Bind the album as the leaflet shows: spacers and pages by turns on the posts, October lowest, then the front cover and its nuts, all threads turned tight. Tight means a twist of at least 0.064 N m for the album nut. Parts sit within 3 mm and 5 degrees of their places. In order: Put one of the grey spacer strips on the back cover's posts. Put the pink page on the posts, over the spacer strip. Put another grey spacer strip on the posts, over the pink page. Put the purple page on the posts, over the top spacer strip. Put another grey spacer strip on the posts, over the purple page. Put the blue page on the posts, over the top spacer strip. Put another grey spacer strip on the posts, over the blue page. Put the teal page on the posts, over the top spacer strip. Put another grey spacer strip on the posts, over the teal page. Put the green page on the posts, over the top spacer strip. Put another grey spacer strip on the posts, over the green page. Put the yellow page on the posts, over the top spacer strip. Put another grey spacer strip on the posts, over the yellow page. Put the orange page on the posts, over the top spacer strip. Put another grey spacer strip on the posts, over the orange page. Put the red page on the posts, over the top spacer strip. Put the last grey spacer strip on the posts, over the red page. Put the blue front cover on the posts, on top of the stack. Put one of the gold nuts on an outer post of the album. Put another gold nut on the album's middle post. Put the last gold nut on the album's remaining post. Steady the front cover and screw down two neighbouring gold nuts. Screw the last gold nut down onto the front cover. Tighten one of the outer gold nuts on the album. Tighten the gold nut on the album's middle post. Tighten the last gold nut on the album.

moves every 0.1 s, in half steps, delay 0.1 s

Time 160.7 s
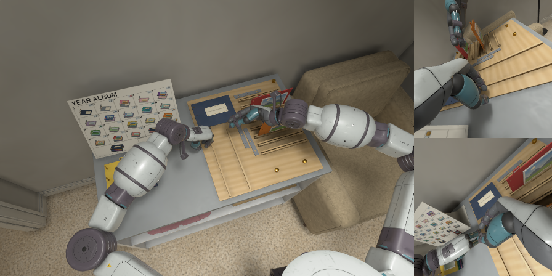C564 R529721376411537475505563578013t522541653i530575654m506575655e680692325 L496753364501600500413501450013t521459654i530426655m506425654e412705257

R607480526523490509500e582532445 L607512533500514500500e554502580
R606482528522490510500e576534445 L607512533500514500500e557504577
R606480528522490510500e570532443 L605510534501512498500e562504576
R606482528523490509500e564532443 L605510532502512499500e561504570
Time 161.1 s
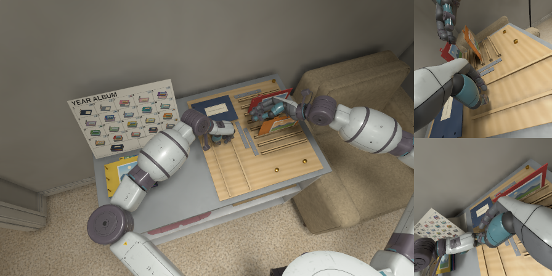C564 R552717382410536475495549587013t522541653i530575654m506575655e698698313 L519756371500600499409500460013t521459654i530426655m506425654e424705274

R606480528524490509500e558532444 L599510531502512501500e566504569
R606482528522490510500e553532446 L583508524502512501500e555504553
R606482528522492510500 L563506520500508500500e545504540
R604482528523492509500 L542502514501504498500e532502528
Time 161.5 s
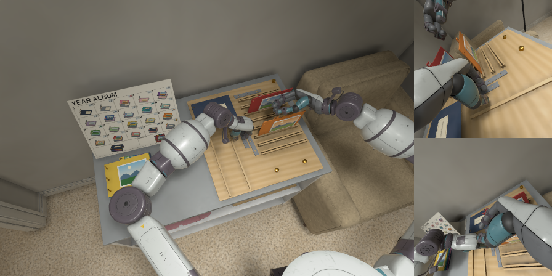C564 R575712388410534474485533593013t522541653i530575654m506575655e710704301 L538758378500600500405500468013t521459654i530426655m506425654e437706288

R605482526523490509500 L527502508501504498500
R607486526522490510500 L512502503
R606492528524490511500
R604506528523490509500e518524472
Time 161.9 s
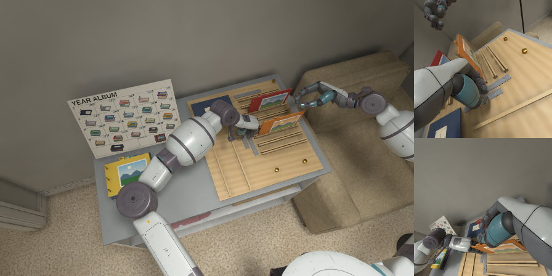C564 R598709393409532474477515596013t522541653i530575654m506575655e718710292 L543758379501600499405500470013t521459654i530426655m506425654e442706292

R599524526521490508500e515520475
R572554518515492506500
R540580512509496505500
R515580504
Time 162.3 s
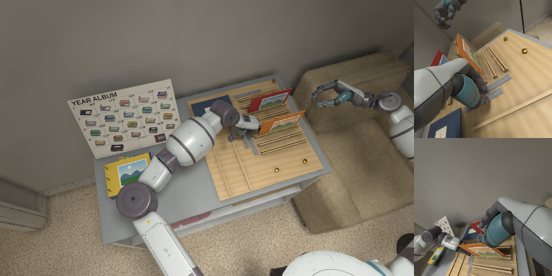C564 R616716398409531473471500596013t522541653i530575654m506575655e721715286 L543758379501600500405501470013t521459654i530426655m506425654e442706292

R504564501
R498544499
R498530499
R500514500
